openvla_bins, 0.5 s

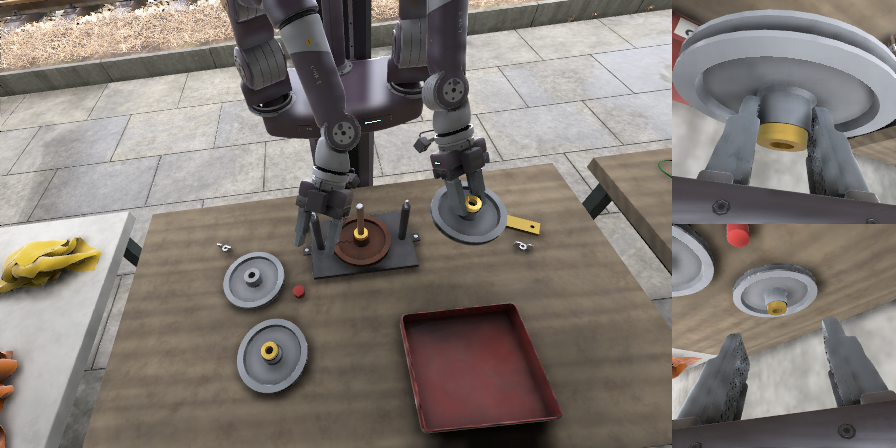R -43 42 643, -22 93 29, 90 31 -31, 56. L 269 -40 650, 34 88 34, 87 -43 22, 37. Base. Camera 716, -8 -58 -81

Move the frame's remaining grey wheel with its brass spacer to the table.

170 49 141 127 115 111 151 153 154 159 128 123 122 70 128 128 128
